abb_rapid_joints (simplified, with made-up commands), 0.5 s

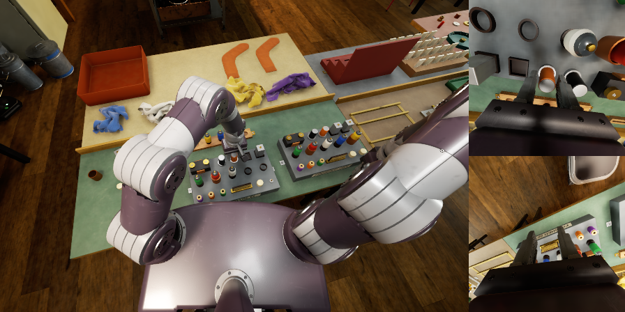R joints 51 12 33 106 0 29 -52, 270 -451 231, 1 -1 -100, -1 100 -1, 41. L joints -28 39 37 81 -1 22 45, 413 -1 98, 1 1 -100, -27 96 0, 39. Torso joints 809. Base. Head 0 62. Camera 7 -2 866, 47 0 -88, 0 -100 0
T_ROB_R: MoveAbsJ [51.5,11.7,33.4,105.7,0.1,28.5,-51.9], v10, fine, tool0;
T_ROB_R: g_MoveTo 40.9;
T_ROB_L: MoveAbsJ [-28.4,39.0,37.5,81.1,-1.2,22.2,45.0], v10, fine, tool0;
T_ROB_L: g_MoveTo 38.5;
Set_torso [808.9];
Set_base [0.0,0.0,0.0];
Set_head [0.0,62.1];

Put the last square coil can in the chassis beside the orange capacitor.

T_ROB_R: MoveAbsJ [51.5,11.7,33.5,105.8,0.2,28.4,-51.9], v10, fine, tool0;
T_ROB_L: MoveAbsJ [-28.1,34.8,36.8,83.7,-1.0,24.5,44.4], v50, fine, tool0;
Set_base [-0.1,-0.1,0.0];
Set_head [-0.1,62.1];
